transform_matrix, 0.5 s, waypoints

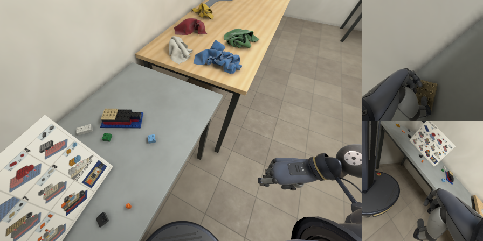R 244 -321 113, 1 0 -100, 27 96 0, 22, tips 17 21 106, 17 72 107, 6 43 74, -10 40 66, -21 39 59. L 234 763 5, 0 0 -100, -64 -77 1, 15, tips 17 -25 107, 17 -67 108, 6 -44 68, -10 -40 60, -21 -40 55. Base. Camera 123 -11 666, 60 -8 -79, -13 -99 0
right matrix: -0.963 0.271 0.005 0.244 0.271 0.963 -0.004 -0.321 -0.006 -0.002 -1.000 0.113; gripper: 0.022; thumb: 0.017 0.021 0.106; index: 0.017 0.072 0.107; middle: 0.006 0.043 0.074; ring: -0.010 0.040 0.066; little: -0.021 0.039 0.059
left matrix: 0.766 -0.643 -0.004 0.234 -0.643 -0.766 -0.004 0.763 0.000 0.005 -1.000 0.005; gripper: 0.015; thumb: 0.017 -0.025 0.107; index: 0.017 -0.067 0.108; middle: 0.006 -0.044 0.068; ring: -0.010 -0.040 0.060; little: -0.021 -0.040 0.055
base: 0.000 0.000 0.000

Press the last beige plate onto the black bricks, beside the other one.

right matrix: -0.963 0.271 0.005 0.244 0.271 0.963 -0.005 -0.320 -0.006 -0.003 -1.000 0.113; gripper: 0.023; thumb: 0.017 0.020 0.106; middle: 0.006 0.044 0.074
left matrix: 0.766 -0.643 -0.003 0.234 -0.643 -0.766 -0.004 0.763 0.000 0.005 -1.000 0.015; gripper: 0.001; thumb: 0.018 -0.036 0.103; index: 0.020 -0.054 0.102; middle: 0.006 -0.044 0.063; ring: -0.010 -0.041 0.057; little: -0.021 -0.041 0.051
